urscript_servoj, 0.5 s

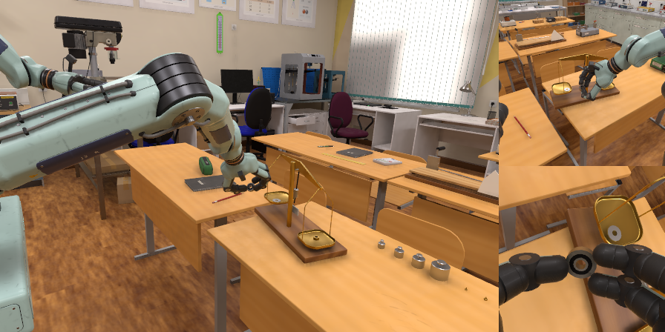R joints 8 62 36 83 95 -31 -69, 820 24 153, 59 34 -73, 77 -52 37, 19, tips 0 -23 159, 15 19 160, -15 17 160. L joints 40 -17 5 146 70 66 -64, 469 261 444, 81 -54 -22, -54 -84 6, 152, tips 0 92 177, 15 -91 178, -15 -91 178. Torso joints 507. Camera 211 -836 538, 55 79 -28, 82 -57 3
servoj([0.1402, 1.0822, 0.6309, 1.4567, 1.6587, -0.5489, -1.2026]) # right
rq_move(224) # right
set_thumb([0.000, -0.023, 0.159]) # right
set_index([0.015, 0.019, 0.160]) # right
set_middle([-0.015, 0.017, 0.160]) # right
servoj([0.6962, -0.3024, 0.0853, 2.5444, 1.2238, 1.1483, -1.1241]) # left
rq_move(0) # left
set_thumb([0.000, 0.092, 0.177]) # left
set_index([0.015, -0.091, 0.178]) # left
set_middle([-0.015, -0.091, 0.178]) # left
set_torso([0.507])

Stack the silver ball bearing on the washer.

servoj([0.1312, 1.1501, 0.6516, 1.3316, 1.7390, -0.5668, -1.3318]) # right
rq_move(248) # right
set_thumb([0.000, -0.020, 0.157]) # right
set_index([0.015, 0.017, 0.159]) # right
set_middle([-0.015, 0.014, 0.159]) # right
